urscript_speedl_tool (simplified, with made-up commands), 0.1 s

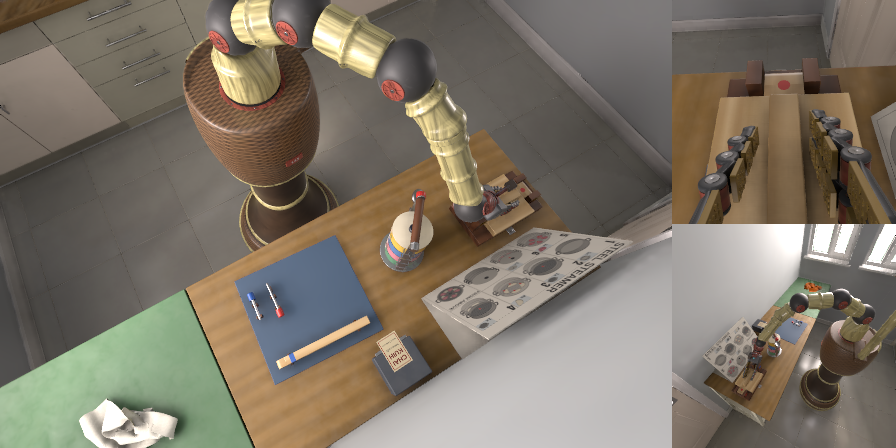R 515 1072 488, 64 66 38, 51 0 -86, 46. Base. Camera 1164, -1 94 35, 100 1 0

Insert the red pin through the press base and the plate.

speedl(in_tool([0.032, 0.017, -0.172, 0.17, 0.12, -0.12]), a=5)
rq_move(185)
set_base([0.000, 0.000, 0.00])
